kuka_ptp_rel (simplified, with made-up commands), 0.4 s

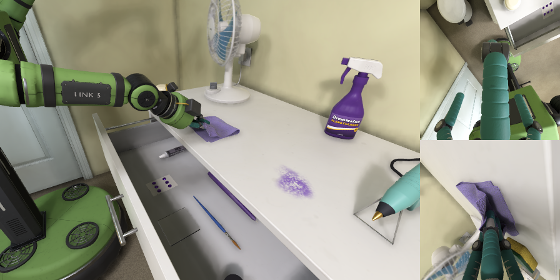R joints 64 92 -78 95 99 -24 79, 539 -508 233, 79 10 -60, -60 -7 -80, 5. L joints 138 -10 -109 34 140 -115 47, 452 -30 561, 0 0 -100, 0 -100 0, 102. Torso joints 597. Camera 240 -963 515, 49 70 -52, 83 -56 3

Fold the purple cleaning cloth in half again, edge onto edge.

R: PTP_REL {A1 0.34, A2 -0.04, A3 0.73, A4 0.72, A5 -3.70, A6 -1.30, A7 4.52}
R: GRIP(41.6)
L: PTP_REL {A1 0.00, A2 0.06, A3 0.00, A4 0.08, A5 0.00, A6 0.03, A7 0.01}
